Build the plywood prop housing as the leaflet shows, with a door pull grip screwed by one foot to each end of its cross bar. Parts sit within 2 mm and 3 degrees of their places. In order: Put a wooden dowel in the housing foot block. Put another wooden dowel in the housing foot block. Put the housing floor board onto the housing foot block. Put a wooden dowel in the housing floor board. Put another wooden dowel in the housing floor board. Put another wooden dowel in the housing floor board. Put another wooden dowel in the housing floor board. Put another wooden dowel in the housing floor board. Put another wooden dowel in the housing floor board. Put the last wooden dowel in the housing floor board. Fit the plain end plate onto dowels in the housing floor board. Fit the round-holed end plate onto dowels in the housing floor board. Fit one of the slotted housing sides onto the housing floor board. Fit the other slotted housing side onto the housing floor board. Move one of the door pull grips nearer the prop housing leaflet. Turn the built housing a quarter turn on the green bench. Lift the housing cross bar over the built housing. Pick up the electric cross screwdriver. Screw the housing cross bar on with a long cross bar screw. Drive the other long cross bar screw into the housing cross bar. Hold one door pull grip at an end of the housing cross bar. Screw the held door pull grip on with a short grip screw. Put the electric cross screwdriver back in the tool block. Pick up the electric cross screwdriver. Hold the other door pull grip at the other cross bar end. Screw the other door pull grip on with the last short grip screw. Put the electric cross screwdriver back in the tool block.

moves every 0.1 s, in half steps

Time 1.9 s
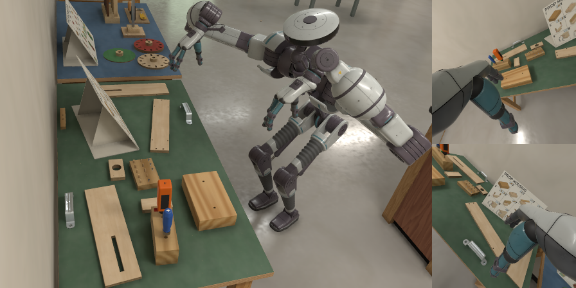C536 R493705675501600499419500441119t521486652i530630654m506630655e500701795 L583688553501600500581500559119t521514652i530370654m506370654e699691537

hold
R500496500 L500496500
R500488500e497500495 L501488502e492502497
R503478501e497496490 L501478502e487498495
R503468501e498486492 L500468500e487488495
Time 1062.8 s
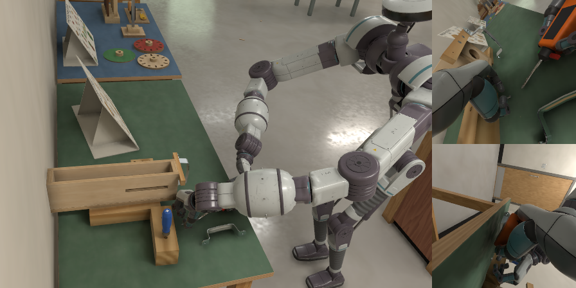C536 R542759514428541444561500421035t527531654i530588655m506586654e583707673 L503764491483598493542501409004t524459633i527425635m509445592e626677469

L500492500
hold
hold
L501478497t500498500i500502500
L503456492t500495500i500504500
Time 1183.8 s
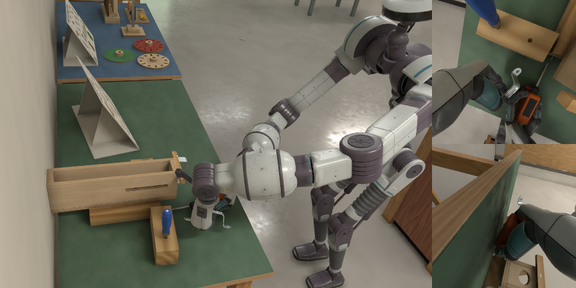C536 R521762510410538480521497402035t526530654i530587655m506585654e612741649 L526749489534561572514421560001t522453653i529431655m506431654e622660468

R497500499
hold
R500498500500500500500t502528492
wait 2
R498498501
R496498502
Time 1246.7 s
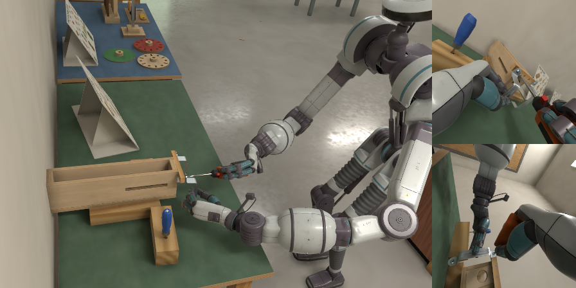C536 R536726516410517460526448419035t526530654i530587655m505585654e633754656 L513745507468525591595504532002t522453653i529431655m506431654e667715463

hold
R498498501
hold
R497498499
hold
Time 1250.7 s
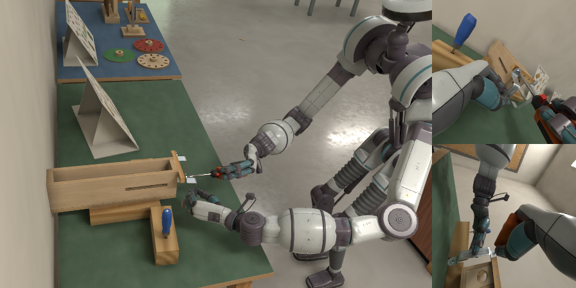C536 R535726516410517460527448419035t526530654i530587655m505585654e632753656 L513745507468525591595504532002t522453653i529431655m506431654e667715463

R500498500
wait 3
R500500500
R497500499
R496500500
hold
hold
R495500498
hold
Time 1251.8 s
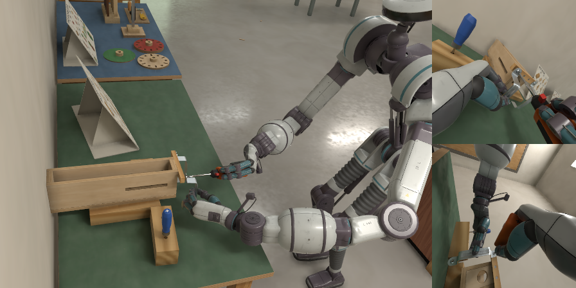C536 R535726516410517460527448419035t526530654i530587655m505585654e632753656 L513745507468525591595504532002t522453653i529431655m506431654e667715463

hold
hold
R493500499
hold
hold
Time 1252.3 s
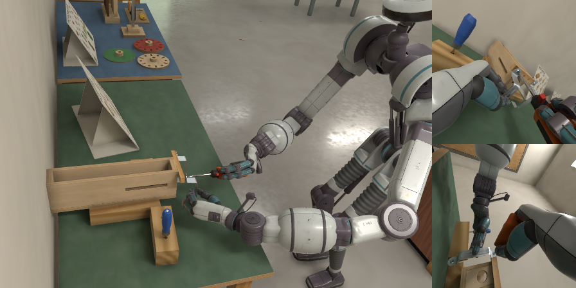C536 R535726516410517460526448419035t526530654i530587655m505585654e632753656 L513745507468525591595504532002t522453653i529431655m506431654e667715463

hold
hold
hold
hold
hold
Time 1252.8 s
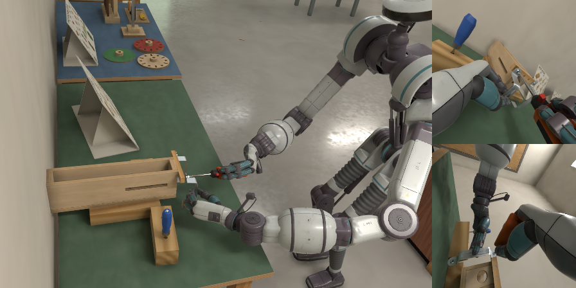C536 R535726516410517460526448419035t526530654i530587655m505585654e632753656 L513745507468525591595504532002t522453653i529431655m506431654e667715463

hold
hold
hold
hold
R491502500
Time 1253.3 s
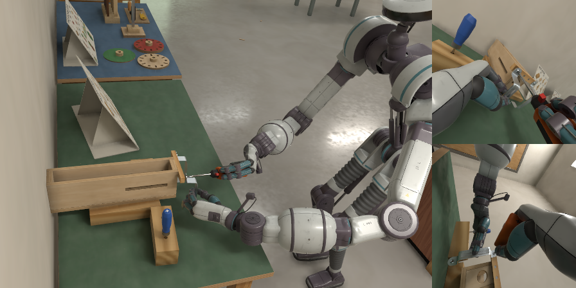C536 R535726516410517460526448419035t526530654i530587655m505585654e632753656 L513745507468525591595504532002t522453653i529431655m506431654e667715463

R490502498
hold
R490500498
hold
hold
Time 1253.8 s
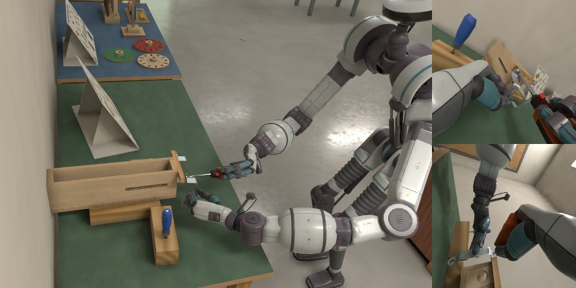C536 R535726516410517460527448419035t526530654i530587655m505585654e632753655 L513745507468525591595504532002t522453653i529431655m506431654e667715463

hold
R490502498
hold
hold
hold
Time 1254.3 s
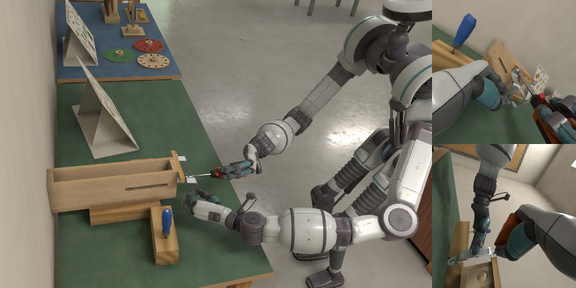C536 R535726516410517460527448419035t526530654i530587655m505585654e632753655 L513745507468525591595504532002t522453653i529431655m506431654e667715463

hold
R493500499
R496500500
R498500501
R500498500
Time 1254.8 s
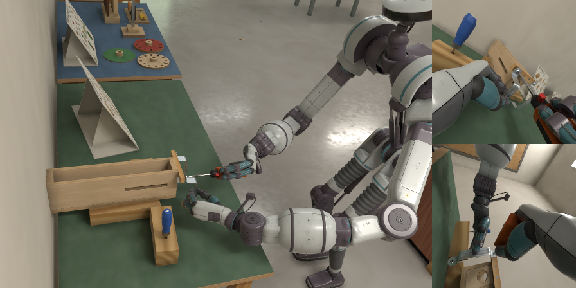C536 R535726516410517460527448419035t526530654i530587655m505586654e632753656 L513745507468525591595504532002t522453653i529431655m506431654e667715463

R500498500
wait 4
R497500499
R496500500
R493500499
R490500498
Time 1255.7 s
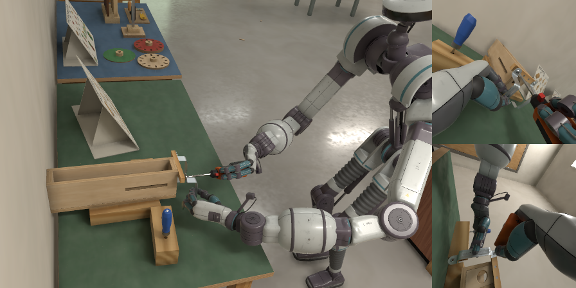C536 R535726516410517460527448419035t526530654i530587655m505586654e632753656 L513745507468525591595504532002t522453653i529431655m506431654e667715463

hold
hold
hold
hold
hold
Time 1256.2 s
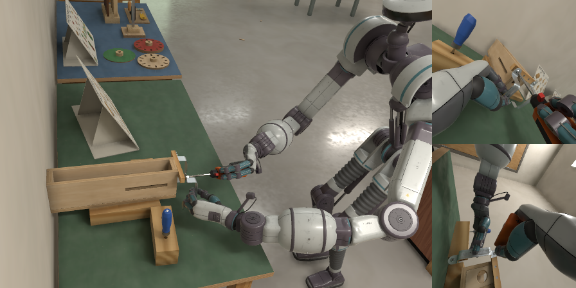C536 R535726516410517460527448419035t526530654i530587655m505586654e632753655 L513745507468525591595504532002t522453653i529431655m506431654e667715463

hold
hold
hold
hold
hold
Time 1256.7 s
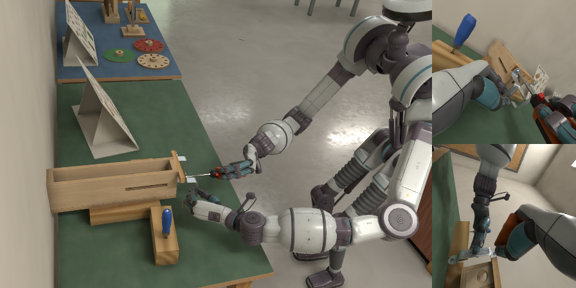C536 R534726516410517460527448419035t526530654i530587655m505586654e632753655 L513745507468525591595504532002t522453653i529431655m506431654e667715463

hold
hold
hold
hold
hold
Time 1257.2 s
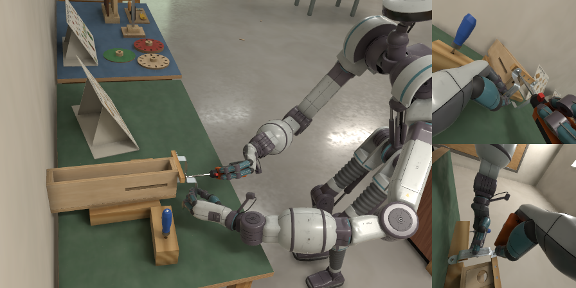C536 R534726516410517460527448419035t526530654i530587655m505586654e632753655 L513745507468525591595504532002t522453653i529431655m506431654e667715463

hold
R490500498
hold
hold
hold
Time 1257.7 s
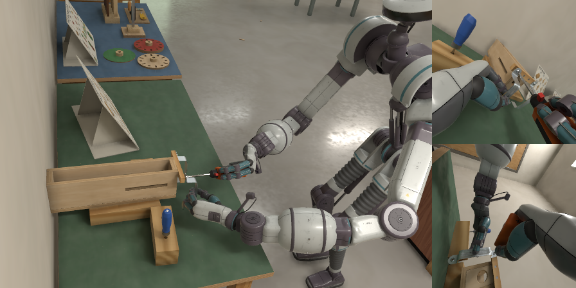C536 R534726516410517460527448419035t526530654i530587655m505586654e631753655 L513745507468525591595504532002t522453653i529431655m506431654e667715463

hold
hold
hold
hold
R493500499
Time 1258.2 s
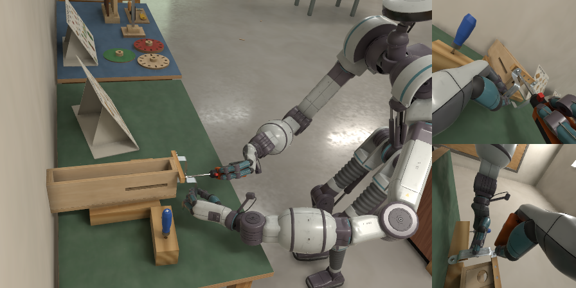C536 R534726516410517460527448419035t526530654i530587655m505586654e631753655 L513745507468525591595504532001t522453653i529431655m506431654e667715463

hold
hold
hold
hold
hold
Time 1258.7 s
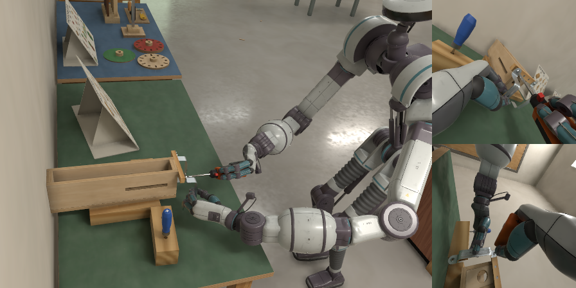C536 R534726516410517460527448419035t526530654i530587655m505586654e631753655 L513745507468525591595504532001t522453653i529431655m506431654e667715463

hold
hold
hold
hold
R490500498
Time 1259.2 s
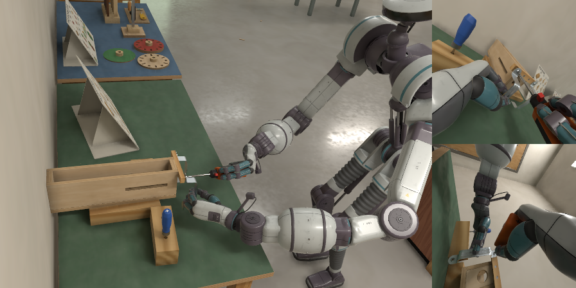C536 R534726516410517460527448419035t526530654i530587655m505586654e631753655 L513745507468525591595504532001t522453653i529431655m506431654e667715463

hold
hold
hold
hold
Rt502528492
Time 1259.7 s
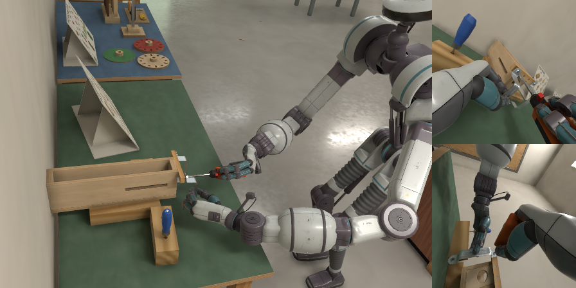C536 R534726516410517460527448419035t526530654i530587655m505586654e631753655 L513745507468525591595504532001t522453653i529431655m506431654e667715463

hold
hold
hold
hold
R493498499
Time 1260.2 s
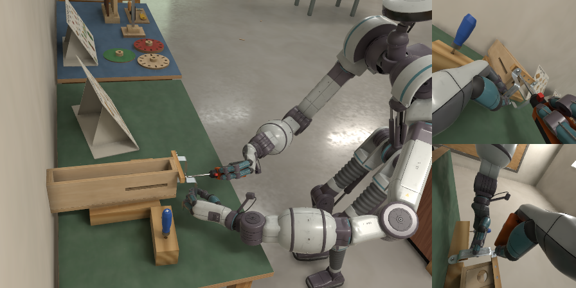C536 R534726516410517460527448419035t526530654i530587655m505586654e631753655 L513745507468525591595504532001t522453653i529431655m506431654e667715463

hold
hold
hold
hold
hold
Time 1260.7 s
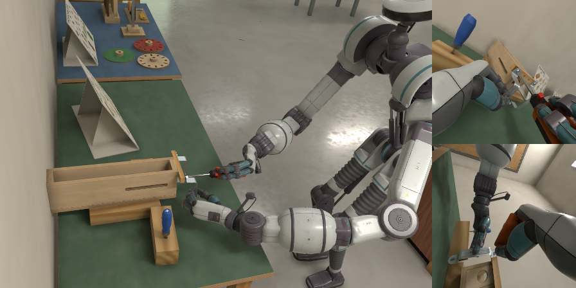C536 R534726516410517460527448419035t526530654i530587655m505586654e631753655 L513745507468525591595504532001t522453653i529431655m506431654e667715463

hold
hold
hold
R496498500
R498498501
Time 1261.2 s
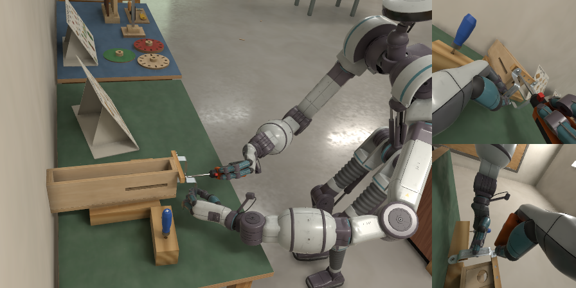C536 R534726516410517460527448419036t526530654i530587655m505586654e631753656 L513745507468525591595504532001t522453653i529431655m506431654e667715463

hold
R500498500
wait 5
L501500502
hold
hold
L502498499
hold
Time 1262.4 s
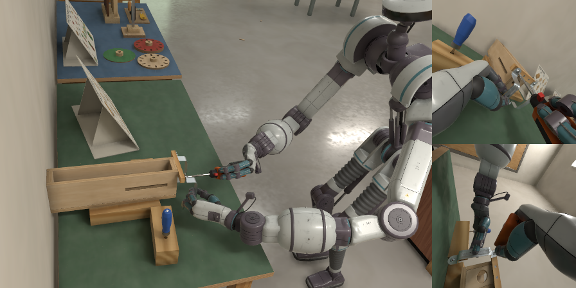C536 R534726516410517460526448419036t526530654i530587655m505586654e631753656 L513745507468525591595504532001t522453653i529431655m506431654e667715463

hold
hold
hold
L502496499
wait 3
L501496502
L503494501
hold
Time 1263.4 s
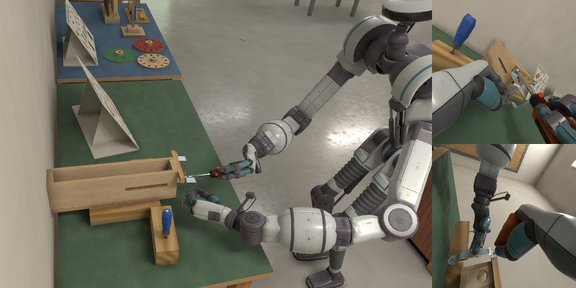C536 R534726516410517460526448419036t526530654i530587655m505586654e631753656 L513744507468525591595504532001t522453653i529431655m506431654e667715462

hold
hold
L500496500
L500498500
hold
hold
L503498501
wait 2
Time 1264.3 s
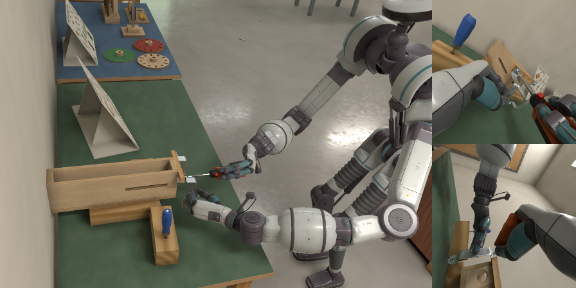C536 R534726516410517460526448419036t526530654i530587655m505586654e631753656 L513745507468525591595504532001t522453653i529431655m506431654e667715462

L502500499
L502502499
hold
hold
Rt503528492
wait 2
L501500502
hold
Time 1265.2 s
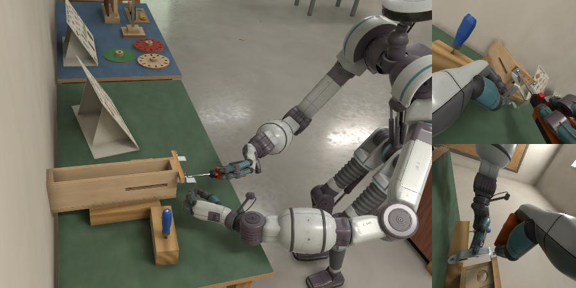C536 R534726516410517460527448419035t527530654i530587655m505586654e631753656 L513745507468525591595504532001t522453653i529431655m506431654e667715463

hold
hold
L500500500
hold
hold
hold
hold
L499498498
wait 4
L497498499
L495498498
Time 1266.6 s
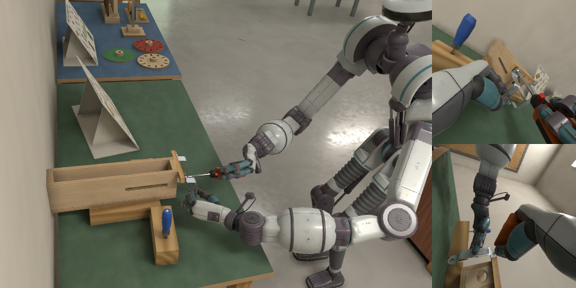C536 R534726516410517460527448419035t527530654i530587655m505586654e631753656 L513745507468525591595504532002t521454653i529431655m506431654e667715463

hold
L497498499501500502500
hold
hold
hold
R496500500 L499498498
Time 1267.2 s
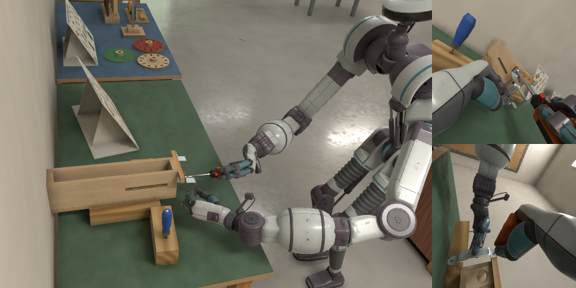C536 R534726516410517460526448419035t527530654i530587655m505585654e631753656 L512745507468525591595505532002t521454653i529432655m506432654e666716464

R493500499 L499500498
R490502498
R488502497 L499502498
Rt501528492
hold
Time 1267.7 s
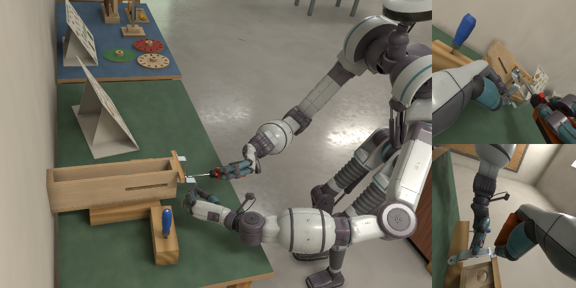C536 R534726516410517460527448419035t527530654i530587655m505585654e631753655 L513745507468525591595505532002t521454653i529431655m506432654e666716464

hold
hold
hold
L496504497
hold
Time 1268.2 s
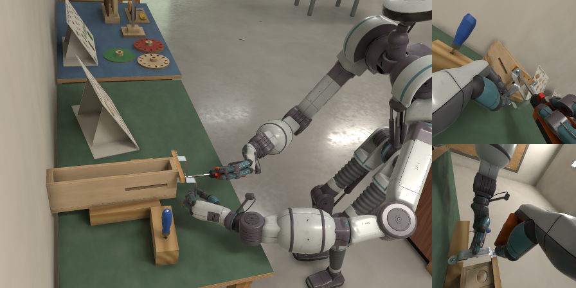C536 R534726516410517460527448419035t526530654i530587655m505586654e631753655 L513745507468525591595505532002t522454653i529432655m506432654e666716464

L497504499
hold
hold
hold
hold
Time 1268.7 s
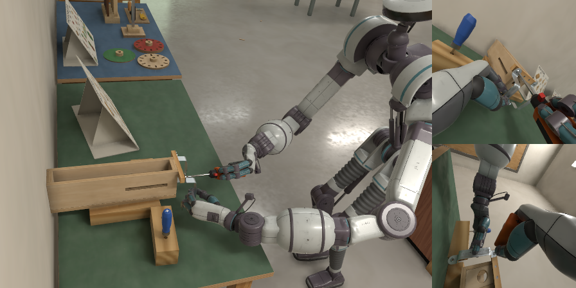C536 R534726515410517460527448419035t526530654i530587655m505586654e631753655 L512745507468525591595505532002t522454653i529432655m506431654e666716464

hold
Lt500477491i500515494
hold
hold
R488500497
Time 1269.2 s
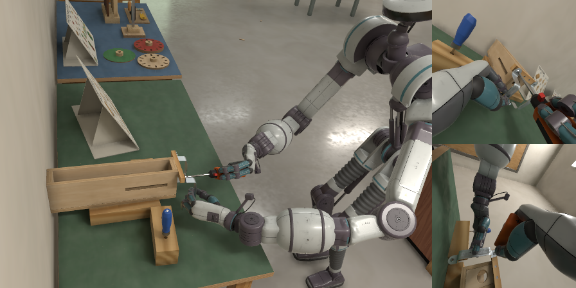C536 R534726515410517460527448419035t526530654i530587655m505586654e631753655 L512745507468525591595505532001t522453653i530431655m506431654e666716464

hold
hold
hold
hold
hold
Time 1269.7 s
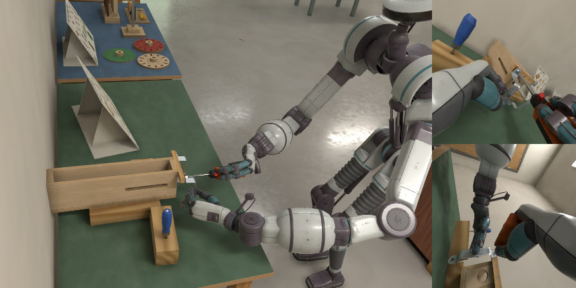C536 R534726515410517460527448419036t526530654i530587655m505586654e631753655 L512745507468525591595505532001t522453653i530431655m506431654e666716464

hold
hold
hold
R486498498 L498502501
L498500501
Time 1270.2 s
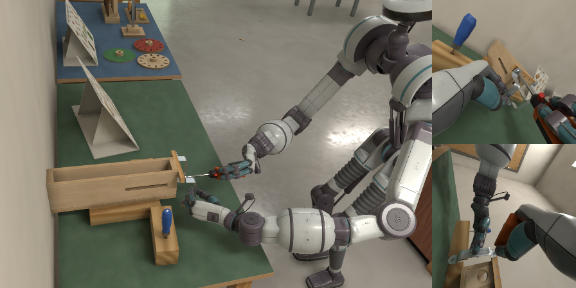C536 R533726515410517460527448419035t526530654i530587655m505586654e631752655 L512745507468525591595505532001t522453653i530431655m506431654e666716464

hold
hold
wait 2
L497502499
hold
Rt504528492
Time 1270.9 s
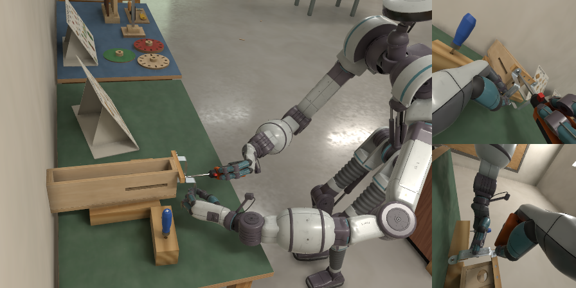C536 R533726515410518460526448419036t526530654i530587655m505586654e630752655 L512745507468525591595505532001t522453653i530431655m506431654e666716464

hold
hold
R491500500 L499500498
R496498500
R498498501 L500498500
R500498500
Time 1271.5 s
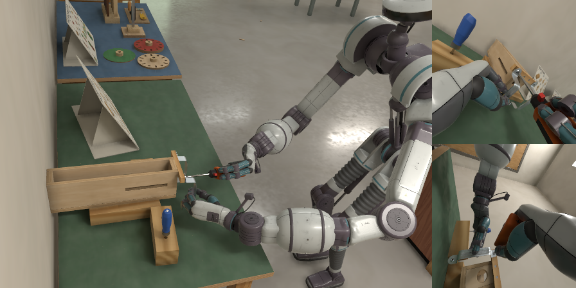C536 R534726516410517460527448419036t526530654i530587655m505586654e631752656 L512745507468525591595505532002t521453653i530431655m506431654e666716464

hold
hold
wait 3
L500500500
R503500501
R505500502
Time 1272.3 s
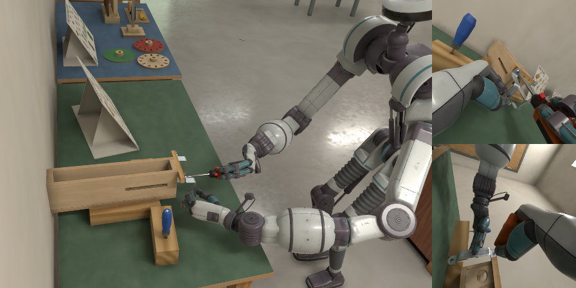C536 R534726516410517460527448419036t527530654i530587655m505586654e631753656 L512745507468525591595505532002t521453653i530431655m506431654e666716464

R507500501
R508500503
R511498504
R518498505 Lt501477491
R524496508
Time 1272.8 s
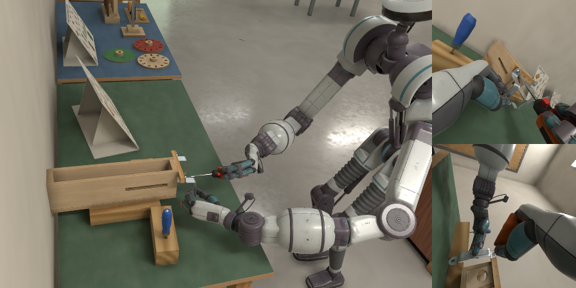C536 R536726516410517460526448419035t527530654i530587655m505585654e633754656 L512745507468525591595505532002t521453653i530431655m506431654e666716464

R530492512
R528488513
R520490508 L501500502
hold
hold
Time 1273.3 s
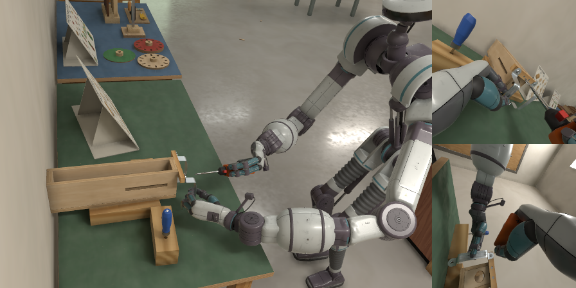C536 R542725519410517460526448419035t527530654i530587655m505585654e637755659 L512745507468525591595505532001t522453653i530431655m506431654e666716464

R500500500
Rt501528492
hold
L503498501
hold
L503498501
L503498501
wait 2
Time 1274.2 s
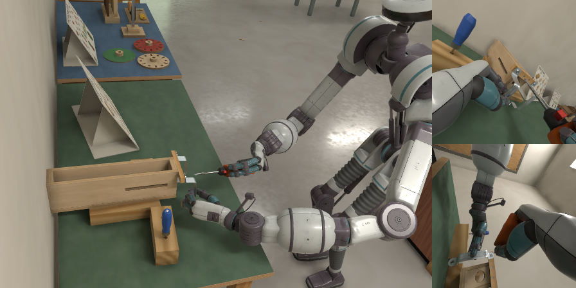C536 R541725519410517460526448419035t527530654i530587655m505585654e637755659 L513745507468525591595505532001t522453653i530431655m506431654e667716463

R508476507
R515450513500502500500
R516424519504498503500e471486523
R509418518505492506500e437466539
R481438507508484507500e394438556
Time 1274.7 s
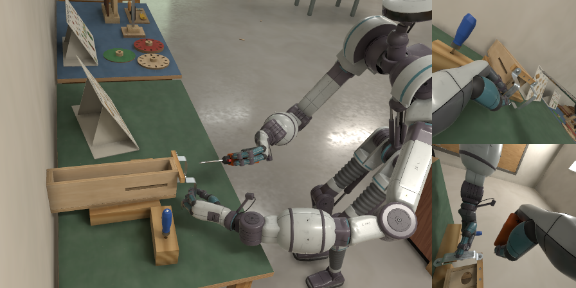C536 R544712522411516458529450418035t527530654i530587655m505585654e630752663 L513745507468525591595505532001t522453653i530431655m506431654e667716463

R452468492511478508500t500528492
R431486486513476509500
R426492485512476507500
R427496486512476506500
R427498486512478506500
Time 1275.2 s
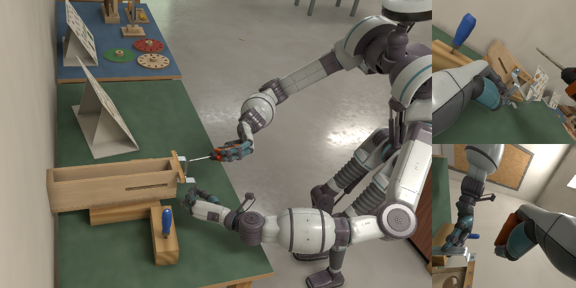C536 R530708517419514443548461422035t527530654i530587655m505585654e597725676 L513745507468525591595505532001t522453653i530431655m506431654e667716463

R425496487512478507500
R426494485512478507500
R423490484512478507500e414352482
R416490478514476506500e426358458
R410488474517472507500e438368435
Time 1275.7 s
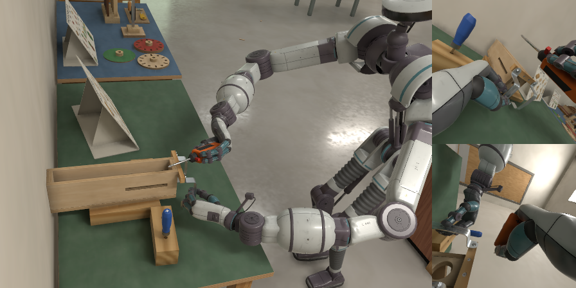C536 R511707512430514430565473429035t527530654i530587655m505585654e574691673 L513745507468525591595505532001t522453653i530431655m506431654e667716464

R405480468519470507500e448376410
R406480465520470508500e459388387
R414472464517474507500
R429470468516480506500
R450476475512486503500
